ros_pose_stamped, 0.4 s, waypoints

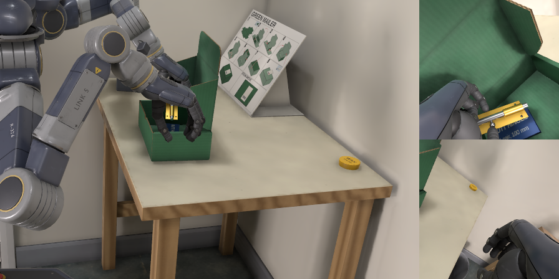R 410 -275 972, 17 3 -98, 97 15 17, 25, tips 15 27 124, 21 66 125, 4 66 125, -13 67 122, -28 69 109. L 433 100 898, 0 0 -100, -100 4 0, 16, tips 18 -25 107, 18 -67 108, 6 -45 63, -10 -43 56, -22 -42 51. Base. Camera 292 -1249 1389, 17 90 -40, 99 -14 9
right_pose: {position: {x: 0.4104, y: -0.2754, z: 0.9718}, orientation: {x: 0.647, y: 0.758, z: 0.066, w: 0.056}}
right_gripper: {position: 0.0246}
right_thumb: {thumb_x: 0.0147, thumb_y: 0.0267, thumb_z: 0.1242}
right_index: {index_x: 0.0211, index_y: 0.0662, index_z: 0.1252}
right_middle: {middle_x: 0.0037, middle_y: 0.0663, middle_z: 0.1254}
right_ring: {ring_x: -0.0128, ring_y: 0.0667, ring_z: 0.1215}
right_little: {little_x: -0.0277, little_y: 0.0690, little_z: 0.1092}
left_pose: {position: {x: 0.4333, y: 0.1004, z: 0.8981}, orientation: {x: -0.694, y: 0.720, z: 0.002, w: 0.001}}
left_gripper: {position: 0.0163}
left_thumb: {thumb_x: 0.0177, thumb_y: -0.0246, thumb_z: 0.1072}
left_index: {index_x: 0.0177, index_y: -0.0669, index_z: 0.1077}
left_middle: {middle_x: 0.0063, middle_y: -0.0449, middle_z: 0.0625}
left_ring: {ring_x: -0.0099, ring_y: -0.0431, ring_z: 0.0556}
left_little: {little_x: -0.0219, little_y: -0.0415, little_z: 0.0506}
base: {forward: 0.0000, left: 0.0000, turn_left: 0.000}

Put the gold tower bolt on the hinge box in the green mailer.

right_pose: {position: {x: 0.4103, y: -0.2755, z: 0.9717}, orientation: {x: 0.647, y: 0.758, z: 0.066, w: 0.056}}
right_thumb: {thumb_x: 0.0146, thumb_y: 0.0263, thumb_z: 0.1243}
right_ring: {ring_x: -0.0128, ring_y: 0.0665, ring_z: 0.1214}
right_little: {little_x: -0.0277, little_y: 0.0692, little_z: 0.1092}
left_pose: {position: {x: 0.4336, y: 0.1064, z: 0.8490}, orientation: {x: -0.711, y: 0.703, z: -0.001, w: 0.001}}
left_gripper: {position: 0.0010}
left_thumb: {thumb_x: 0.0180, thumb_y: -0.0338, thumb_z: 0.1034}
left_index: {index_x: 0.0193, index_y: -0.0565, index_z: 0.1032}
left_middle: {middle_x: 0.0063, middle_y: -0.0450, middle_z: 0.0624}
left_ring: {ring_x: -0.0100, ring_y: -0.0434, ring_z: 0.0556}
left_little: {little_x: -0.0215, little_y: -0.0416, little_z: 0.0506}
base: {forward: 0.0002, left: 0.0000, turn_left: -0.001}
